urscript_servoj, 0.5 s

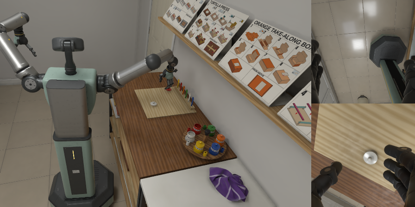R joints 27 135 -48 97 -56 46 -132, 287 -671 205, 23 10 -97, -77 -59 -25, 65, tips 0 -42 145, 23 41 147, 0 41 147, -23 40 146. L joints -18 147 21 88 -84 53 -159, 490 413 319, 0 0 -100, 0 -100 0, 126, tips 0 76 145, 23 -74 147, 0 -74 147, -23 -74 147. Torso joints 685. Base. Camera -1219 -258 1104, 79 -19 -58, -15 -98 12
servoj([0.4686, 2.3649, -0.8307, 1.6913, -0.9800, 0.8023, -2.3034]) # right
rq_move(123) # right
set_thumb([0.000, -0.042, 0.145]) # right
set_index([0.023, 0.041, 0.147]) # right
set_middle([0.000, 0.041, 0.147]) # right
set_ring([-0.023, 0.040, 0.146]) # right
servoj([-0.3136, 2.5610, 0.3706, 1.5306, -1.4596, 0.9254, -2.7674]) # left
rq_move(0) # left
set_thumb([0.000, 0.076, 0.145]) # left
set_index([0.023, -0.074, 0.147]) # left
set_middle([0.000, -0.074, 0.147]) # left
set_ring([-0.023, -0.074, 0.147]) # left
set_torso([0.685])
set_base([0.000, 0.000, 0.0000])

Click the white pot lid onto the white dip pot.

servoj([0.4434, 2.3954, -0.5891, 1.8686, -1.2932, 0.7103, -2.2069]) # right
rq_move(124) # right
set_thumb([0.000, -0.043, 0.145]) # right
set_middle([0.000, 0.040, 0.147]) # right
set_ring([-0.023, 0.041, 0.146]) # right
servoj([-0.3135, 2.5602, 0.3709, 1.5314, -1.4594, 0.9251, -2.7667]) # left
set_base([0.000, 0.000, -0.0004])
